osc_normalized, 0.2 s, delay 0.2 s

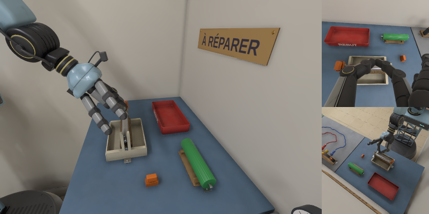R 695 -30 174, 70 -4 -71, -2 -100 3, 0, tips 0 -11 176, 30 122 159, 0 7 178, -30 122 159. Camera 735 -490 405, 19 87 -46, 98 -20 2

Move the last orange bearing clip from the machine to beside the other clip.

[-0.006, 0.076, 0.011, 0.000, 0.000, 0.000, 1.00, 0.000, -0.068, 0.009, 0.000, 0.022, -0.013, 0.000, 0.086, 0.019, 0.000, 0.017, -0.014]
